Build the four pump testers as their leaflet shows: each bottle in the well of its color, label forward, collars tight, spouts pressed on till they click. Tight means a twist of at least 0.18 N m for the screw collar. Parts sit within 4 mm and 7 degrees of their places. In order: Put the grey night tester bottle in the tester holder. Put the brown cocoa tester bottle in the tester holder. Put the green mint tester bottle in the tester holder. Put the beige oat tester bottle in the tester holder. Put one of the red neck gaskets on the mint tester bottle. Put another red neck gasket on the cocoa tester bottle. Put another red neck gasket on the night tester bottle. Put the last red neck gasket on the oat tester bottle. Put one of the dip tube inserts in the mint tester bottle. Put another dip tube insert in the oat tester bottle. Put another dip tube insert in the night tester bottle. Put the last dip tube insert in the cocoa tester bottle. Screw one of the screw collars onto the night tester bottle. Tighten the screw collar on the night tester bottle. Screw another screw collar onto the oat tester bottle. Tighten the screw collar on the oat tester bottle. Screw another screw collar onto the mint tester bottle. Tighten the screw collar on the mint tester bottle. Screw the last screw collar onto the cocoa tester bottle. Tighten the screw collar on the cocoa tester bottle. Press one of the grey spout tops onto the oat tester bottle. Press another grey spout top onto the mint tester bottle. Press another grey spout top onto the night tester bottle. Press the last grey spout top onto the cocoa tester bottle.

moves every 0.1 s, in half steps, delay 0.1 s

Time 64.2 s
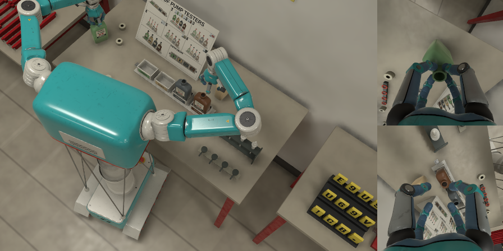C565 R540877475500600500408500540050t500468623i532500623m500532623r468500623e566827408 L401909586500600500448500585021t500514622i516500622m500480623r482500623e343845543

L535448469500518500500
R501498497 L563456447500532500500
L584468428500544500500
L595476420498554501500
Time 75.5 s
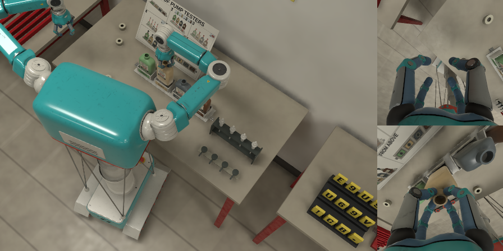C565 R488900517501600499453500412021t500483623i517500623m500517623r483500623e543847470 L374876546499600500560500580049t500531623i532500623m500468623r469500623e307826519

R500538496
R499540498
R498534501
R499522498
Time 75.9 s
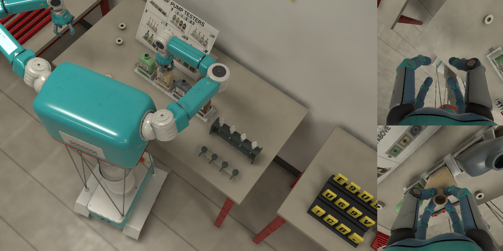C565 R488907516501600499454500411021t500483623i517500623m500517623r483500623e543851470 L374876546499600500560500580049t500531623i532500623m500468623r469500623e307826519

R499508498
hold
Ri476499485m501478487r522499487
hold
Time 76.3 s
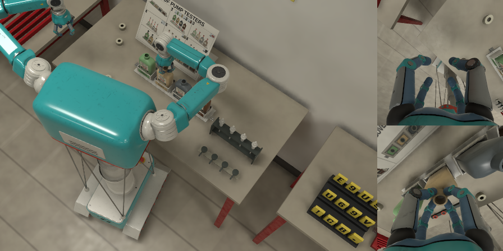C565 R488910517501600499454500411021t500483623i517500623m500517623r483500623e543853470 L374876546499600500560500580049t500531623i532500623m500468623r469500623e307826519

Rt500512494i481499490m501483491r517499491
Rt500504498i493500497m500494497r506500497
Rt500499500i501500500m500501500r499500500
Rt500498500i502500500m500502500r498500500
